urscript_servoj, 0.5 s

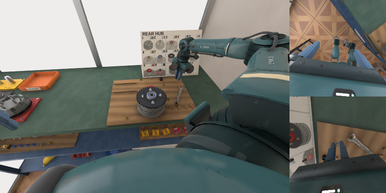R joints 105 80 -120 78 -84 75 -83, 411 -568 59, 1 0 -100, -98 18 -1, 15. L joints 106 48 -82 116 -71 103 -109, 377 177 261, 0 0 -100, 0 -100 0, 110. Torso joints 406. Base. Head -38 47. Camera 92 -49 484, 54 -42 -73, -61 -79 0
servoj([1.8393, 1.3982, -2.1023, 1.3685, -1.4732, 1.3132, -1.4444]) # right
rq_move(221) # right
servoj([1.8450, 0.8331, -1.4236, 2.0172, -1.2455, 1.8004, -1.9040]) # left
rq_move(0) # left
set_torso([0.406])
set_base([0.000, 0.000, 0.0000])
set_head([-0.6620, 0.8136])

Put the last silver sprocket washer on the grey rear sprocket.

servoj([1.9084, 1.4238, -1.9994, 1.7608, -1.5419, 1.4675, -1.0648]) # right
rq_move(255) # right
set_head([-0.6593, 0.8132])
